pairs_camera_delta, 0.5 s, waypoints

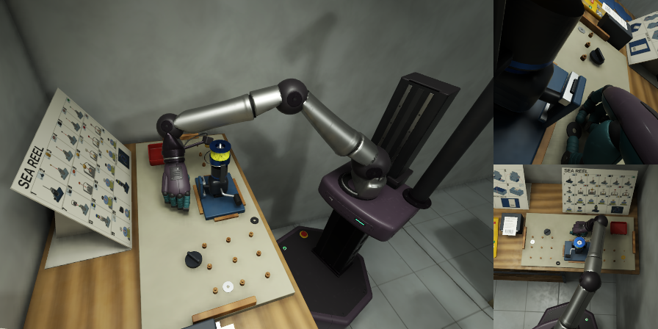R -187 122 782, -6 76 65, 24 64 -73, 10, tips 18 28 106, 18 63 107, 7 44 74, -10 40 66, -21 39 59. Base. Camera 1484, 9 -76 -64

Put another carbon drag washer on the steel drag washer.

position x=+0 y=+0 z=+0 grip=-10 thumb thumb_x=+0 thumb_y=+4 thumb_z=-1 index index_x=+1 index_y=-4 index_z=-1 middle middle_x=+0 middle_y=+0 middle_z=-5 ring ring_x=+0 ring_y=+0 ring_z=-6 little little_x=+1 little_y=+0 little_z=-4 | base forward=+0 left=+0 turn_left=+0.0
